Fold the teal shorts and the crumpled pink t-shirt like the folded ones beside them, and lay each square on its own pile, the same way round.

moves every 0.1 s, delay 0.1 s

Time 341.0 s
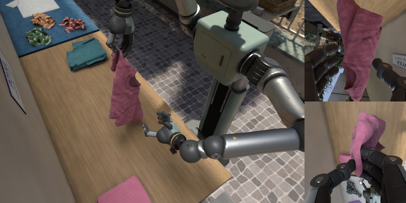C551 R465627419478597486580526554000t500495642i523511647m500511646r477511647e520579493 L498684374445537575418491444059t500539645i523463647m500462647r477463647e618643335

hold
hold
hold
hold
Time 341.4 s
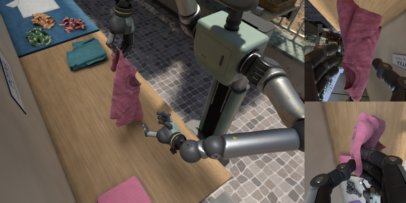C551 R465627419478597486580526554000t500495642i523511647m500511646r477511647e520579493 L498684374445537575418491444059t500539645i523463647m500462647r477463647e618643335

hold
hold
hold
hold
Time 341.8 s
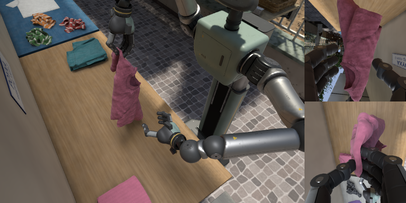C551 R465627419478597486580526554000t500495642i523511647m500511646r477511647e520579493 L498684374445537575418491444059t500539645i523463647m500462647r477463647e618643335

hold
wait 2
R501499502499502500500 L501500504501499501500t500499500i500501500m500501500r500501500
R501499502498504499500 L502501506501497501500t500496500i500504500m500504500r500504500
R501499502497506499500 L502501508501495501500t500495499i500502500m500503500r500503500
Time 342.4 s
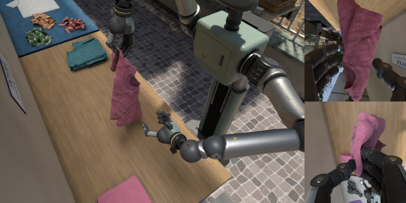C551 R465627419478597485581526552000t500495642i523511647m500511646r477511647e520579493 L498684374444536574419491443059t500539645i523463647m500462647r477463647e619643334

R501499502497507499500e497499503 L502502509502494501500t500484497i500508499m500508499r500508499
R501500503497507499500 L503503510502494501500t500498500i500502500m500502500r500502500
R501499502496508499500 L503502510502493502500t500492498i500505499m500505499r500505499
R501500502496509498500 L503503511503492502500t500505501i500499500m500499500r500498500
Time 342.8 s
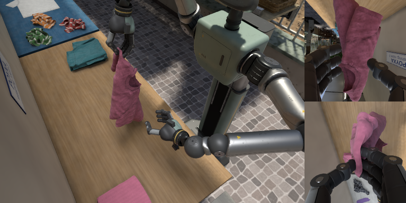C551 R465627419478596483586527542000t500495642i523511647m500511646r477511647e519579496 L499686378437533570424491436045t500531644i523468646m500468647r477468647e623645334

R501500502496510498500 L503503512503492502500
R500499501496510498500 L503503512503491502500t500505501
R501499502495511498500 L504503513503490502500r500499500
R501499502495511499500e496501506 L504503513503490502500
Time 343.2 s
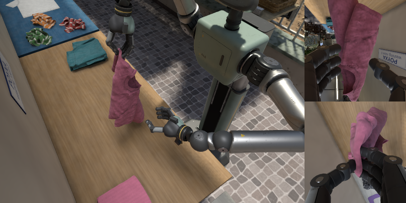C551 R465627418479596481593526527000t500495642i523511647m500511646r477511647e516580498 L500687382427528562434493426049t500534645i523468646m500468646r477467646e628649334

R501499502495511499500 L504503513503491502500
R501499502495512498500e499499505 L504504514503491502500
R501500502495512498500 L504504514503490502500
R501500502495511498500 L503504513503490502500
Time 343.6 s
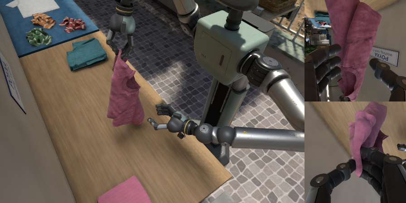C551 R465627418477595478596525508000t500495642i523511647m500511646r477511647e514579502 L501689387418524552445494417049t500534645i523467646m500467646r477467646e633652335

R501499501495510498500 L503504513503491502500
R501499502495510498500 L502503513503491502500e496503500
R501500502496510498500 L503503512503491502500
R501500502496510498500 L503503512502492502500
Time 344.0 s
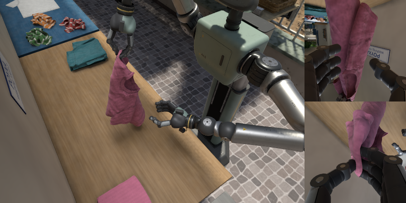C551 R466627418476594474597522492000t500495642i523511647m500511646r477511647e512580505 L502691392411519541458497409049t500534645i523467646m500467646r477467646e634655335

R501499501496509499500 L503503511502493502500
R501499502497508499500 L502502509502494502500
R501499502497507499500 L502502509502494501500
R501499501497506499500e500500502 L502502508502494501500
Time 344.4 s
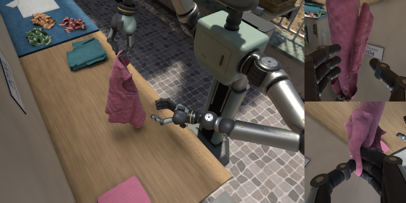C551 R466627418475593473595520477000t500495642i523511647m500511646r477511647e510581506 L503692395406515532468499405049t500534645i523467646m500467646r477467646e632657335

R501499502498505499500 L502501507501496501500
hold
hold
hold
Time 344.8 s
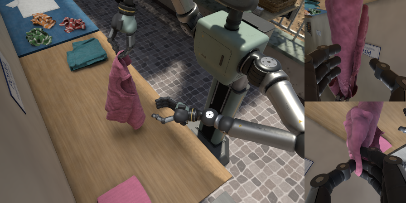C551 R466627418474593472594518472000t500495642i523511647m500511646r477511647e510581507 L503693397405514527472500404049t500534645i523467646m500467646r477467646e630659335

hold
hold
R500499502
hold
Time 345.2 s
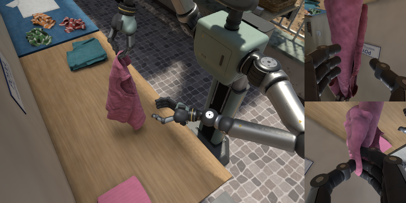C551 R466627418474593472594518472000t500495642i523511647m500511646r477511647e510581507 L503693397405514528472500404049t500534645i523467646m500467646r477467646e630659335

R500500502
hold
hold
hold
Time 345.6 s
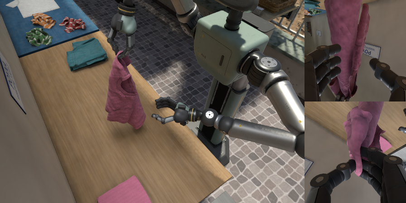C551 R466627418474593472594518472000t500495642i523511647m500511646r477511647e510581507 L503693397405514528472500404049t500534645i523467646m500467646r477467646e630659335

hold
hold
L495500499t500498500i500501500m500502500r500502500
L489500497t500495500i500504500m500505500r500505500
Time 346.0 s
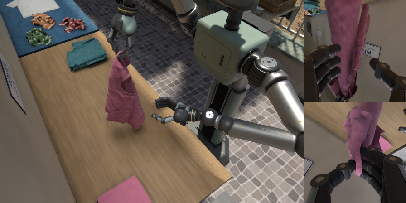C551 R466627418474593472594518472000t500495642i523511647m500511646r477511647e510581507 L503693397405514528472500404049t500534645i523467646m500467646r477467646e630659335

R500499502 L484500495
L481499494t500495500i500504500m500505500r500505500
L482499495t500499500i500500501m500501500r500501500
L483500497t500492498i500504499m500504499r500504499
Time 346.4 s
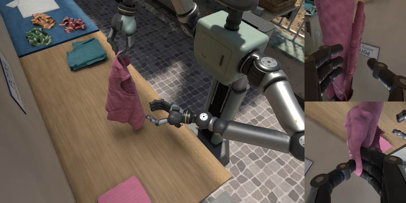C551 R466627418474593472594518472000t500495642i523511647m500511646r477511647e510581507 L495693394405514528472500404040t500530645i523471646m500472646r477472646e625659334

L485500498500504501500t500499500i500501500m500501500r500501500
L486499500500508501500t500497500i500502500m500501500r500501500e484495500
L487500501500510501500t500491498i500505499m500505499r500505499
L487500503500510501500t500499500i500500501m500500501r500500501
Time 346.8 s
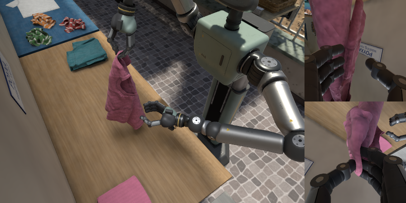C551 R466627418474593472594518472000t500495642i523511647m500511646r477511647e510581507 L489693393407513535465500406035t500527644i523473646m500474646r477474646e619658334

L488500504501510501500t500502501i500500501
L489499505501509501500i500499501m500498501r500498501
L491500506500508501500
L493500506500507501500t500502500
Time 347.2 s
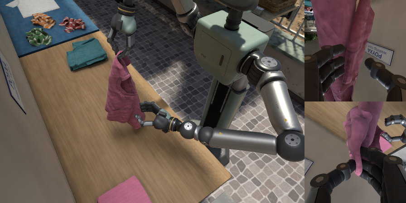C551 R466627418474593472594518472000t500495642i523511647m500511646r477511647e510581507 L483694394413511548452500412034t500526645i523474647m500474647r477474647e613657334

L495499506500506501500
L496499506500505500500
L498499505500503500500
hold
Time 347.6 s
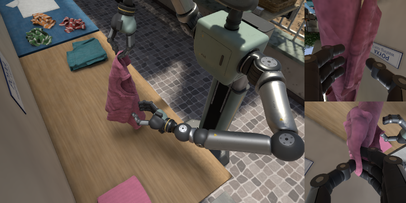C551 R466627418474593472594518472000t500495642i523511647m500511646r477511647e510581507 L481694396417510555444500417035t500528645i523474647m500474647r477474647e609657334

L501499501
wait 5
L498499503
L496499505
L494500507
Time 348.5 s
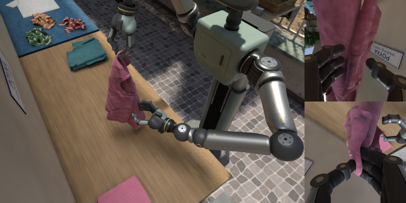C551 R466627418474593472594518472000t500495642i523511647m500511646r477511647e510581507 L480694397417510555444500417036t500528645i523474647m500474647r477474647e608658334

L492500508
L491500508
L491500508
L491500509e485499503
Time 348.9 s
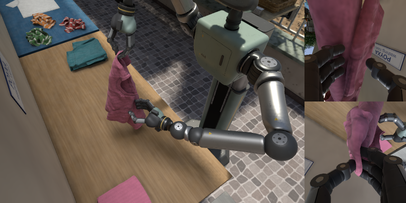C551 R466627418474593472594518472000t500495642i523511647m500511646r477511647e510581507 L476694400417510556444500417036t500528645i523474647m500474647r477474647e602658335

L491500509
L491500509
L492500508
L494499507
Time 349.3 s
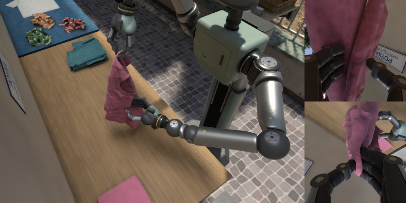C551 R466627418474593472594518472000t500495642i523511647m500511646r477511647e510580507 L472694403417510556444500417036t500528645i523474647m500474647r477474647e598658336

L496499505
L498499503
hold
R501499502
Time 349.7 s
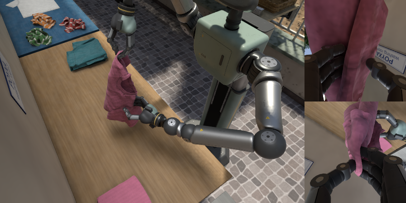C551 R466627418474593472594518472000t500495642i523511647m500511646r477511647e510580507 L471694404417510555444500417036t500528645i523474647m500474647r477474647e596659337

hold
hold
hold
Lt500497500i500504500m500504500r500504500
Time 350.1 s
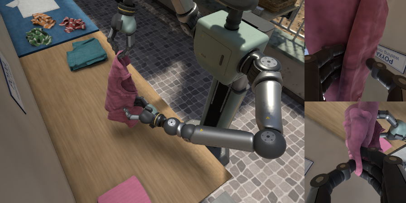C551 R466627418474593472594518472000t500495642i523511647m500511646r477511647e510580508 L471694404417510555444500417036t500528645i523474647m500474647r477474647e596659337

Lt500493500i500508500m500508500r500508500
Lt500490500i500511500m500511500r500511500
Lt500488500i500512500m500512500r500512500
Lt500490500i500506499m500506499r500506499
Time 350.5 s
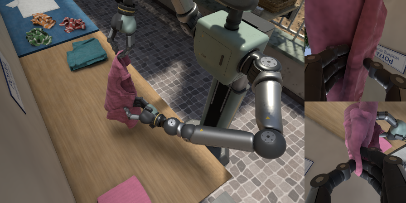C551 R466627418474593472594518472000t500495642i523511647m500511646r477511647e510580508 L471694404417510555444500417021t500521645i523482647m500482647r477482647e596659337

Lt500495500i500505499m500505499r500505499
Lt500495498i500504499m500504499r500504499
Lt500485493i500510497m500510497r500510497
Lt500477488i500514495m500514495r500514495
